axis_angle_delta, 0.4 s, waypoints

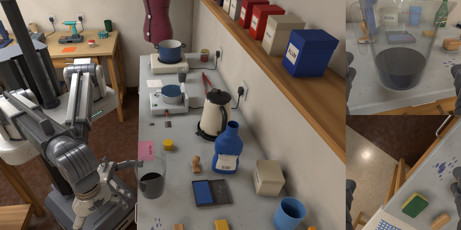R 686 -228 203, 0 0 -100, 9 100 0, 126, tips 0 -75 146, 12 74 147, -12 74 147. L 573 -12 67, 85 50 -17, 51 -86 0, 126, tips 0 75 145, 12 -74 147, -12 -74 147. Camera 1040 -342 826, -50 60 -62, 78 63 -1

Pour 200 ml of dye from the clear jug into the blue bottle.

right rotation: -0.28 -0.13 0.95 0.6
left position: 4.5 2.6 -1.0; rotation: 0.26 0.22 -0.94 0.1; gripper: 11.9; thumb: 0.0 -0.7 0.0; index: 0.0 0.7 0.0; middle: 0.0 0.7 0.0
